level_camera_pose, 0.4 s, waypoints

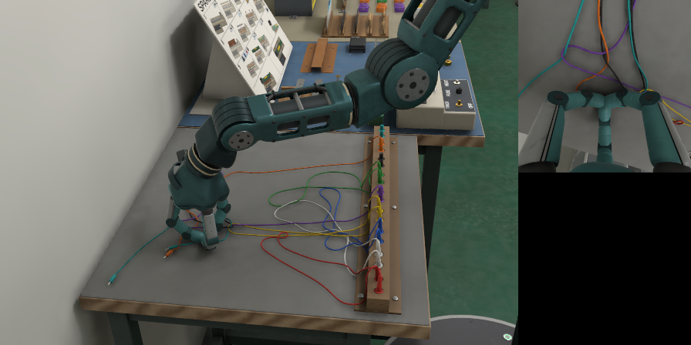R -132 678 845, -1 100 0, 99 1 -16, 0, tips 0 -8 138, 6 4 137, -7 4 138. Base. Camera 677, -3 54 84, 100 6 0
R467669461499600500599501484000t500500500i500500500m500500500 B500500500

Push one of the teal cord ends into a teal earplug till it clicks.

R475670457500600500599500483000t500508495i493496494m510494493
